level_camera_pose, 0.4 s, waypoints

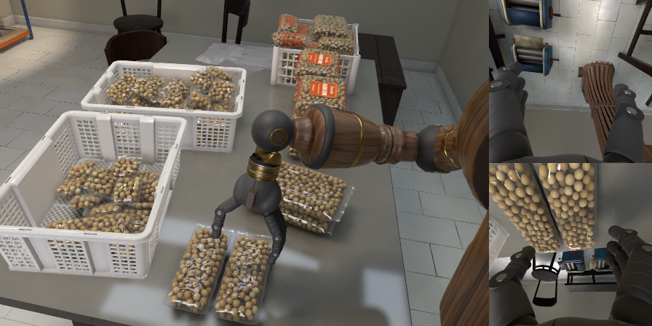R 30 602 580, -16 96 -25, 94 7 -34, 106, tips 0 -62 145, 23 61 147, 0 61 147, -23 61 146. L -122 381 -125, 0 100 0, 20 0 98, 126, tips 0 76 145, 23 -74 147, 0 -74 147, -23 -74 147. Camera 728, 3 58 82, 100 -4 0
R507651395484596475594507466106t500500500i500500500m500500500r500500500 L470595219500600500520500598126t500500500i500500500m500500500r500500500

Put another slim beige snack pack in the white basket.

R509651395489595472594500465106 L469595219
